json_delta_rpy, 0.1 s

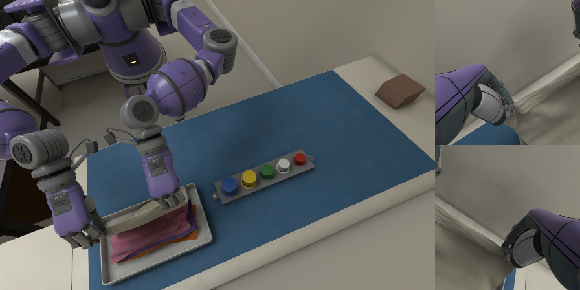R 667 -159 179, 14 -1 -99, 99 0 14, 0, tips 16 50 121, 21 62 125, 5 63 123, -13 59 121. L 666 17 185, 16 0 -99, -99 0 -16, 0, tips 18 -44 123, 21 -58 124, 5 -49 125, -13 -50 122. Base. Camera 869 113 674, -53 12 -84, 35 93 -9

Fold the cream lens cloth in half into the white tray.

{"right": {"position": {"x": 5.8, "y": -0.1, "z": -6.3}, "rotation": {"roll": 0.0, "pitch": -0.1, "yaw": 0.2}}, "left": {"position": {"x": 5.8, "y": -0.1, "z": -6.2}}}
